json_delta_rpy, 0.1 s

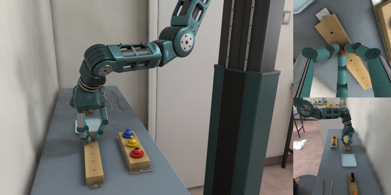R 514 -7 40, 0 0 -100, -30 95 0, 12, tips 0 -15 153, 12 7 153, -12 7 153. Camera 669 640 347, -45 -85 -28, -88 47 1

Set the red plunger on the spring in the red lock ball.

{"arm": {"grip": 0.02, "thumb": {"thumb_x": 0.0, "thumb_y": 2.4, "thumb_z": 0.0}, "index": {"index_x": -1.9, "index_y": -1.1, "index_z": 0.2}, "middle": {"middle_x": 1.9, "middle_y": -1.1, "middle_z": 0.2}}}
